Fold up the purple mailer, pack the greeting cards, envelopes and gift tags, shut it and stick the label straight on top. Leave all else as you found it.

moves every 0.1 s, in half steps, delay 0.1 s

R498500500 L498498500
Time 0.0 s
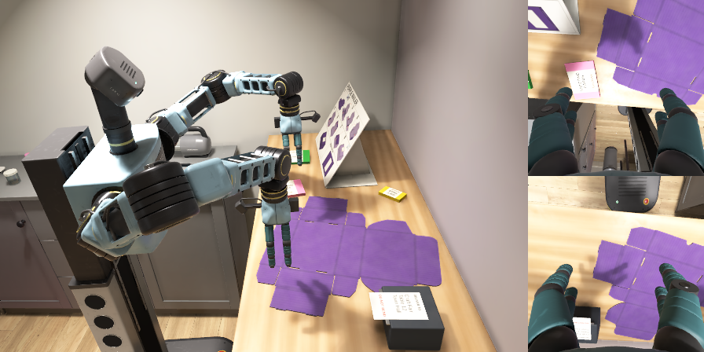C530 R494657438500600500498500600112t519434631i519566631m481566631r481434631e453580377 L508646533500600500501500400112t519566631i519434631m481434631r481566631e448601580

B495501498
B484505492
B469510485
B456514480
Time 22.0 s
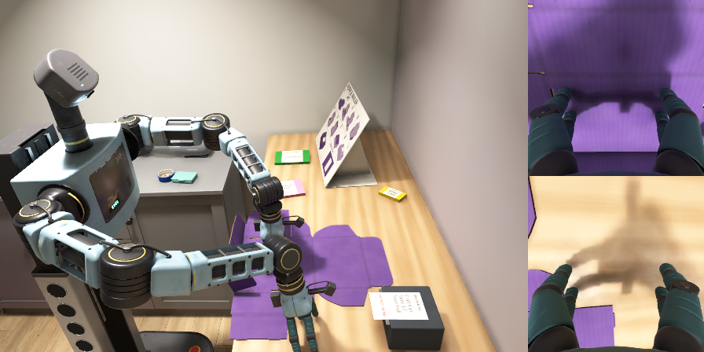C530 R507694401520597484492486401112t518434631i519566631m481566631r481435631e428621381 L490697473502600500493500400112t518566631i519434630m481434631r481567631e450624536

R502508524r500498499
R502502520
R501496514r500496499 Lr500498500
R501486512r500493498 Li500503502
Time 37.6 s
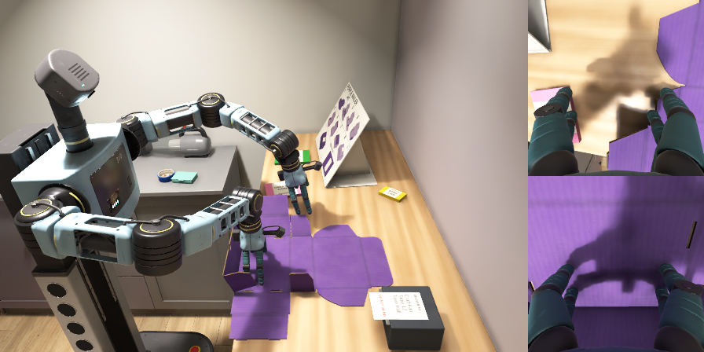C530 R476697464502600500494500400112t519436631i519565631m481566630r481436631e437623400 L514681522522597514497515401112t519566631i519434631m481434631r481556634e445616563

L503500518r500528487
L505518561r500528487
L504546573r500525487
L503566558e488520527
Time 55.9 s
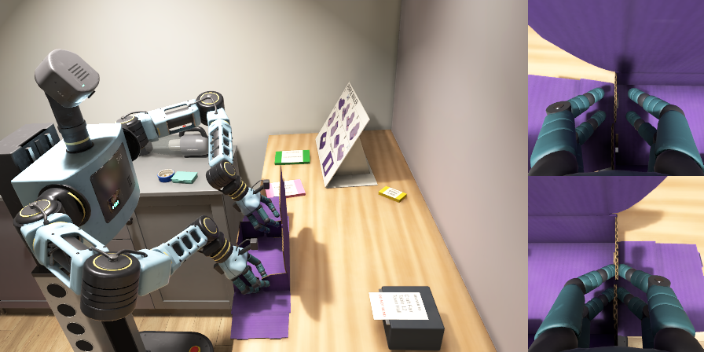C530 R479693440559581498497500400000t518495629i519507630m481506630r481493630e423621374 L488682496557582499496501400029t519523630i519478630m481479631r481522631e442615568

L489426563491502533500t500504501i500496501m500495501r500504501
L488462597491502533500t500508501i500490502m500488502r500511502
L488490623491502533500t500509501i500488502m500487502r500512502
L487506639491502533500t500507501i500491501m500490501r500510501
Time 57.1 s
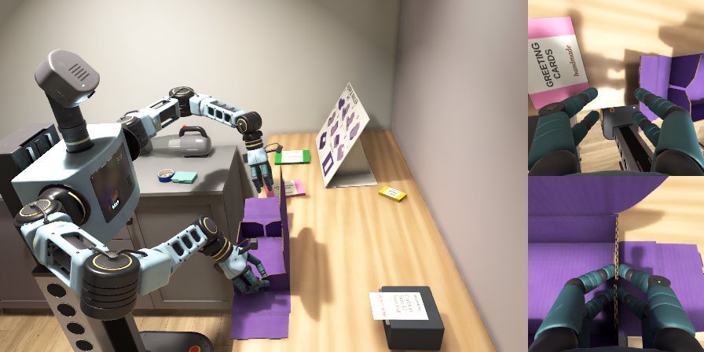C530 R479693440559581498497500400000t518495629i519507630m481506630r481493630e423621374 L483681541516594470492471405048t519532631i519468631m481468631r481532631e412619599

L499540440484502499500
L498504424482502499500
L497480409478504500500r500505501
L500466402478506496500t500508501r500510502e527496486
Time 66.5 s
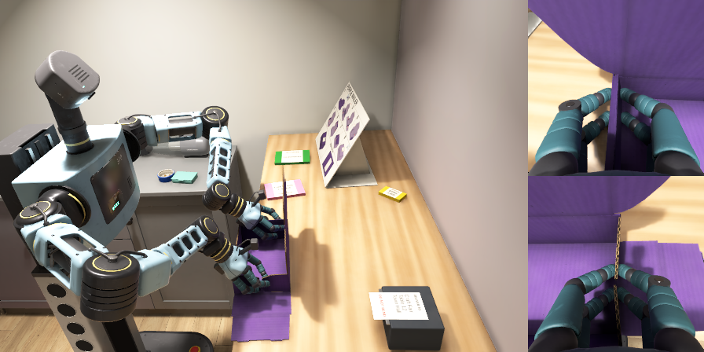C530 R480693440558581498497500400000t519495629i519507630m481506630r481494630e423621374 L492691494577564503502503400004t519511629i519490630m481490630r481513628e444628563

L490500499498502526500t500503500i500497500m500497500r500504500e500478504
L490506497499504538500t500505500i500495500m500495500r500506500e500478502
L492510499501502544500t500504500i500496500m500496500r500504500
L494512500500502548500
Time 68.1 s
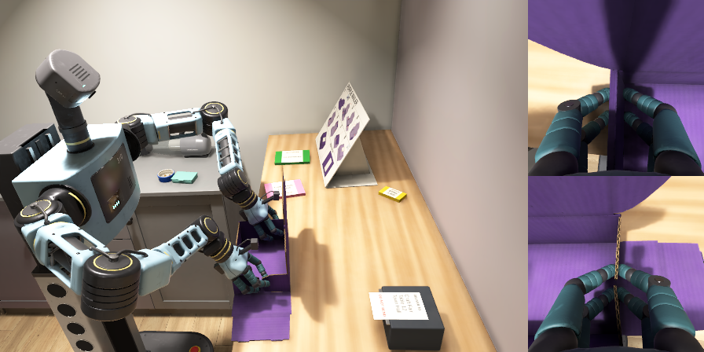C530 R480693440558581498497500400000t519495629i519507630m481506630r481494630e423620374 L490694495548588503500504400007t519513630i519490630m481490630r481515629e445624563

L498498496496502500500r500475485
L498498496490506501500t500478488i500532478m500531478
L498496498482510501500
L498496498478512500500
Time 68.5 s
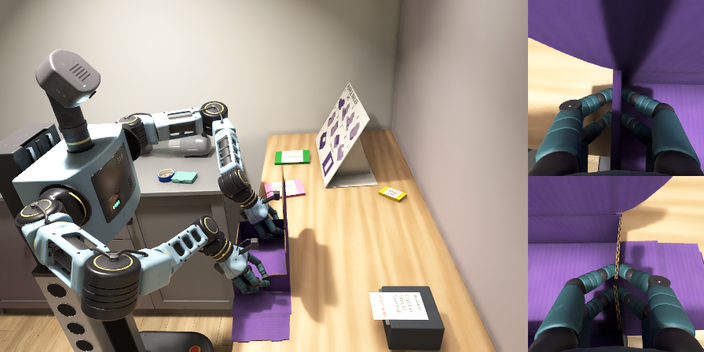C530 R480693440558581498497500400000t519495629i519507630m481506630r481494630e423620374 L490694495548588502499503400003t519511629i519492629m481492629r481512628e444624565

L498496498480510500500
hold
Lt500477487i500530479m500529480r500474484
hold
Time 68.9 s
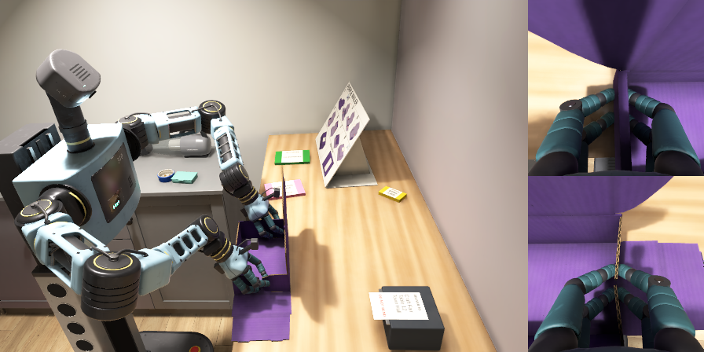C530 R480693440558581498497500400000t519495629i519507630m481506630r481494630e423620374 L490693495548587490493493400002t519512629i519493628m481493628r481512628e441624570

hold
L494496494501498486500t500479489i500527483m500526484r500477487
L492496493504494474500t500483492i500521488m500520489r500483491
L491496493507492462500t500486494i500517492m500516492r500487494
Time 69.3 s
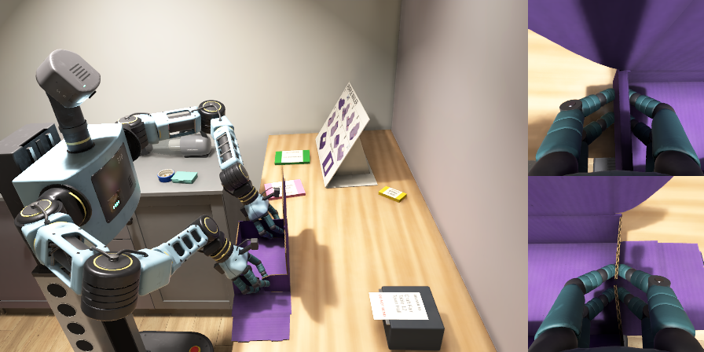C530 R480693440558581498497500400000t519495629i519507630m481506630r481494630e423620374 L490693495549587490493493401002t519512630i519493628m481493628r481512628e441625571

L489496491507492458500t500488495i500515493m500513494r500490496
L489496491507492456500t500489495i500513493m500511495r500493496
L489498493507492456500t500491496i500513494m500510496r500494498
L491500493505492460500i500512494m500510496r500495498
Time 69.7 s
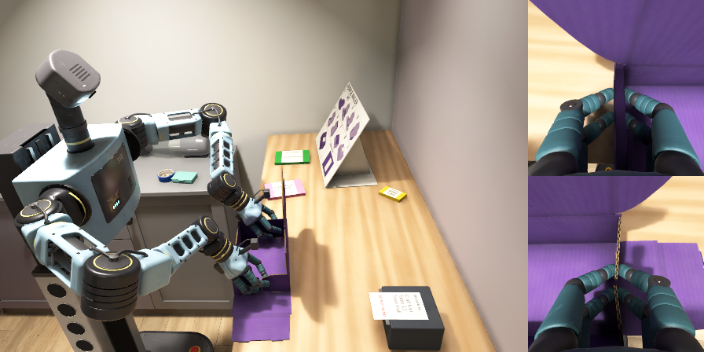C530 R480693440558581498497500400000t519495629i519507630m481506630r481494630e423620374 L489693495566575497497499400004t519512630i519492630m481492629r481513628e442627568

L493502491505492464500i500511494m500509496r500496498
L495506490t500492497i500510495m500507497r500496498
L497510490504494480500t500492497i500510495m500509496r500494498
L497512490t500493497m500508496r500495498
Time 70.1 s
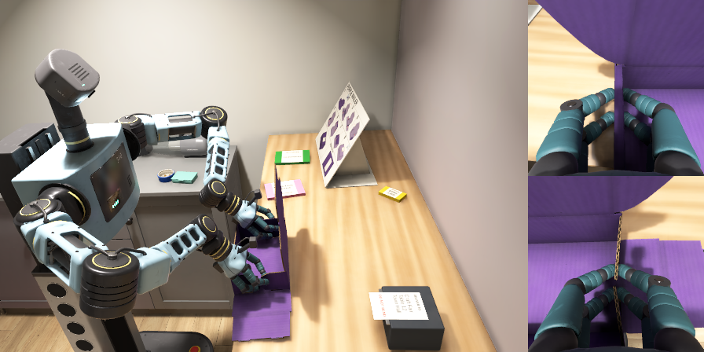C530 R479692441559581498497500400000t519495629i519507630m481506630r481494630e423620374 L488692496576565499498500400004t518513630i519492630m481492629r481514629e443629567

hold
hold
Li500509495
L497514490
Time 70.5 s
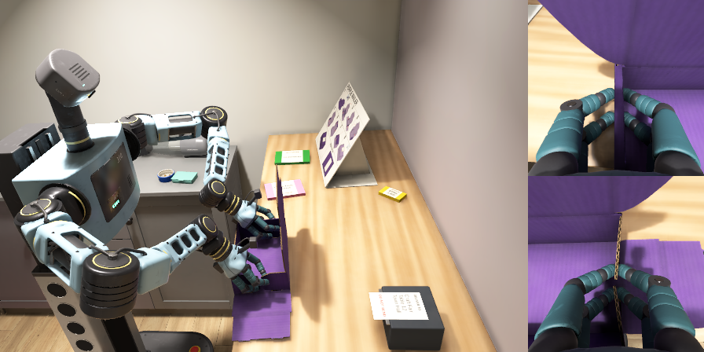C530 R479692441559581498497500400000t519495629i519507630m481506630r481494630e423620374 L488692496576566498498500400004t518513630i519492630m481492629r481514629e443629567

L497520490
L497522490
hold
hold
hold
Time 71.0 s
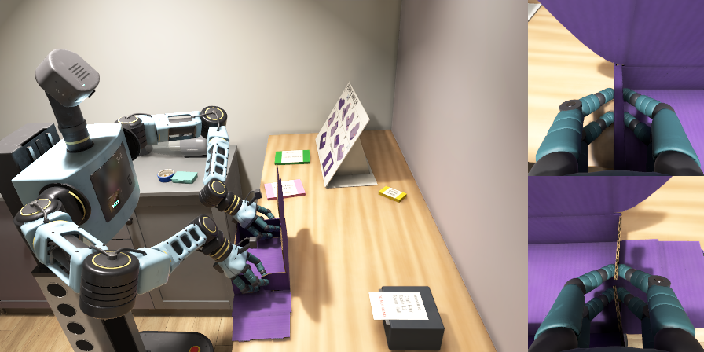C530 R479692441559581498497500400000t519495629i519507630m481506630r481494630e423620374 L488692495575566498498499400004t518512630i519492630m481492629r481513628e443629567

L501508490506494496500
L505498490505496508500e507492489
L511492491e509486483
L515484489504494494500e510492481
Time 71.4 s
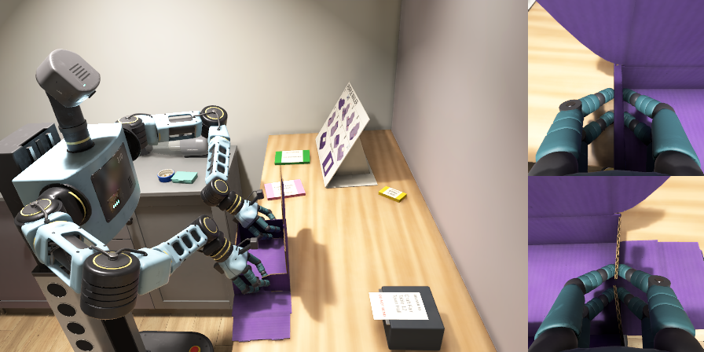C530 R480693440558581498497500400000t519495629i519507630m481506630r481494630e423621374 L489693495571570498497500400004t518512630i519491630m481491629r481513628e443628567

L521486492505494488500e510496481
L523490494503496486500
L518494495501496486500
Li500507497m500508497r500497499
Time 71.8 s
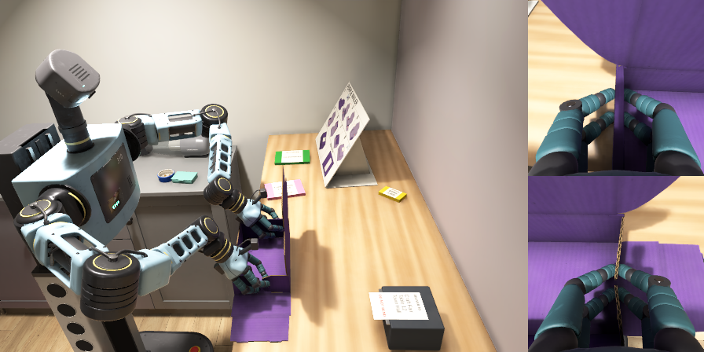C530 R480693440558581498497500400000t519495629i519507630m481506630r481494630e423620374 L491691494572570500498501400004t518513630i519493629m481492629r481513628e443627566

hold
Li500505498m500507497
hold
hold
L504500496504494500500t500495499i500502499m500503499r500498499
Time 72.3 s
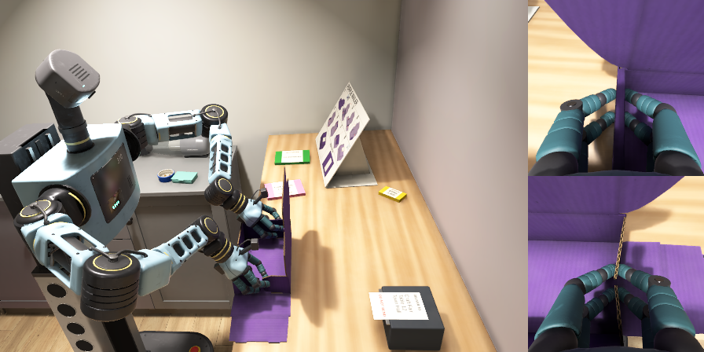C530 R480693440558581498496500400000t519495629i519507630m481506630r481494630e423620374 L492690494574568499498501400005t518514630i519494629m481492629r481514629e443627566

L503502492506496506500t500501500i500501500m500501500r500499500
L503502490507498511500t500502500i500499500m500499500r500501500
L501504490507500513500
L499502492r500501500
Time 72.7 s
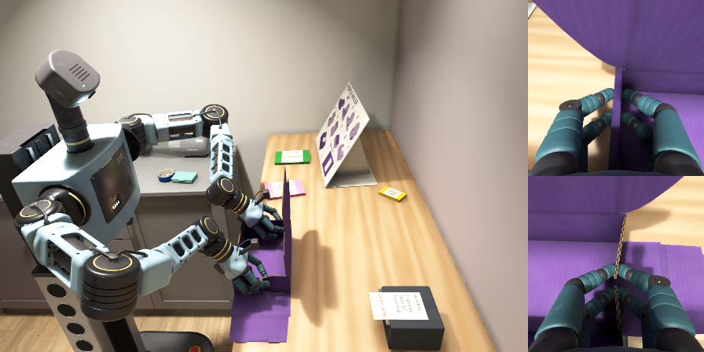C530 R480693440558581498496500400000t519495629i519507630m481506630r481494630e423620374 L493691494570571502498504400009t518516630i519491630m481490630r481515629e444626564

Lt500499500i500502499
Lt500499500
Li500504498m500503498
Li500505498m500504498
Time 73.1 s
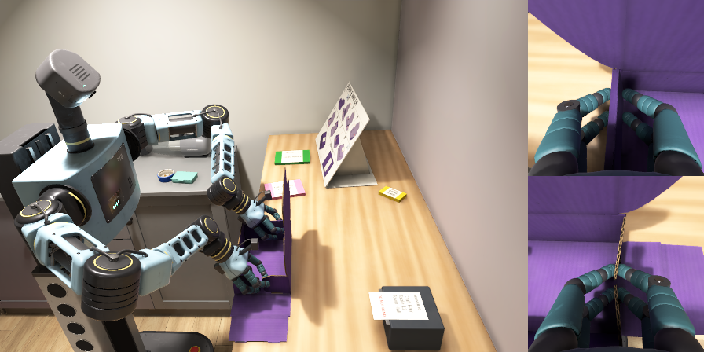C530 R480693440558581498496500400000t519495630i519507630m481506630r481494630e423620374 L493691493568573503498505400010t518515630i519489630m481488630r481517629e445626563

Li500506498r500498499
L502500496502500502500t500502500i500503498m500502498r500501499
L508500495504496504500i500504497
L513500493508494505500t500502500
L515500493508494505500
